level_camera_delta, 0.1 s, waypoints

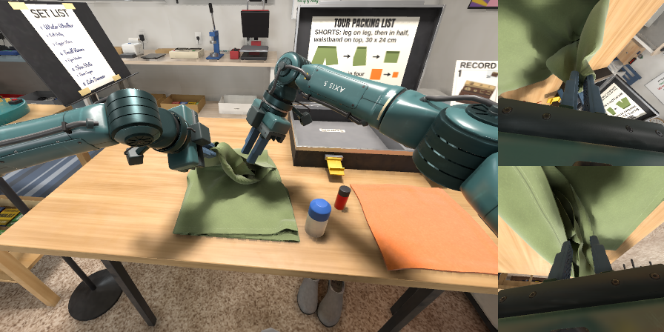R 1 292 452, -43 90 -8, 37 10 -92, 28. L -90 260 417, 31 67 68, -18 -66 73, 10. Base. Head 5 36. Camera 1191, 0 59 81, 100 0 0

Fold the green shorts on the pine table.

R490513492 L499500500500500500496 B500500500 E504500
